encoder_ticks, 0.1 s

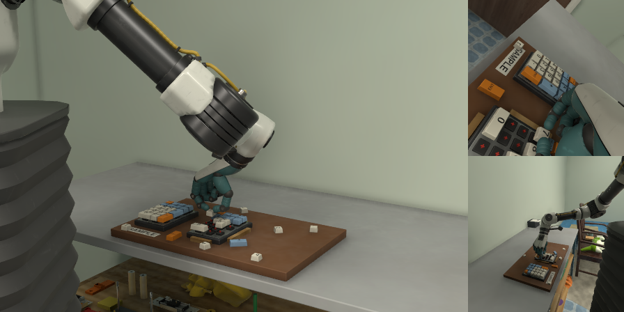R joints -9 47 97 78 -65 -62, 349 -377 57, 0 0 -100, 52 85 0, 4, tips 17 32 107, 18 58 108, 6 43 72, -10 40 64, -22 39 58. Torso joints 447. Base. Camera -940 -506 485, 97 6 -22, 6 -100 -1
1944,2581,3149,2940,1308,1339,4,17,32,107,18,58,108,6,43,72,-10,40,64,-22,39,58,447,0,0,2048

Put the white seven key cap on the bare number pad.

1955,2574,3138,2944,1292,1321,2,17,32,106,18,56,107,6,43,72,-10,41,64,-21,39,58,447,0,0,2048
